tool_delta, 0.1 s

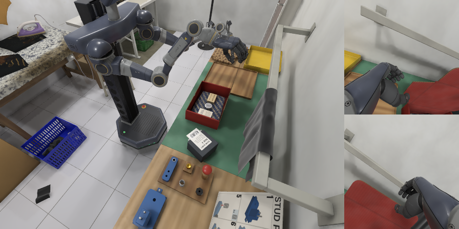R 288 426 660, 49 84 -23, 76 -55 -36, 26, tips 15 27 125, 21 68 125, 4 67 125, -12 68 122, -28 70 109. L 399 568 896, -11 50 -86, -99 0 12, 44, tips 15 -17 124, 21 -76 126, 4 -76 125, -12 -77 122, -28 -79 109. Base. Camera 817, -2 78 62, 100 2 0

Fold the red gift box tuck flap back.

R500498513499500500499t500499499i500500500m500500500r500501500l500501500 L500500500500500500499t500500500i500500500m500499500r500500500l500500500 B500500500
